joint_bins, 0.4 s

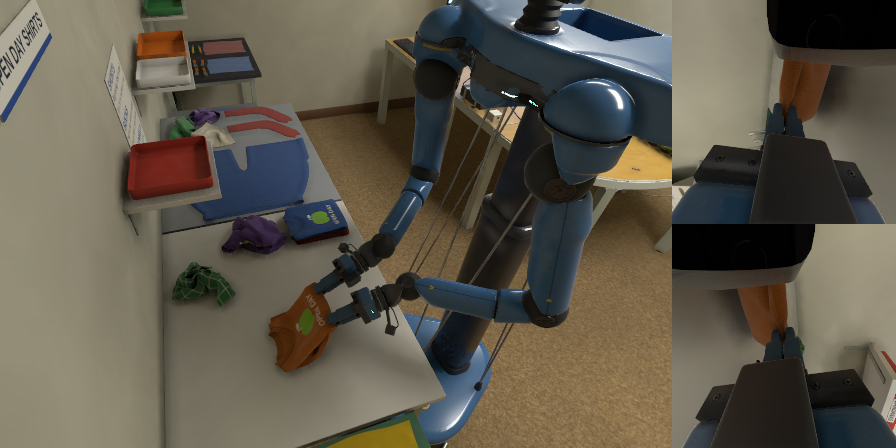R joints -41 -21 104 -61 -33 -21, 448 -41 117, 92 16 -36, 36 7 93, 7. L joints -41 -22 105 -64 -38 -16, 444 67 117, 93 -7 -36, -36 3 -93, 7. Torso joints 741. Base. Camera 659 623 1023, -26 -68 -68, -94 33 3

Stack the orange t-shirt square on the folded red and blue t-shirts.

132 130 141 108 131 138 3 137 129 141 111 140 129 14 128 128 128 128
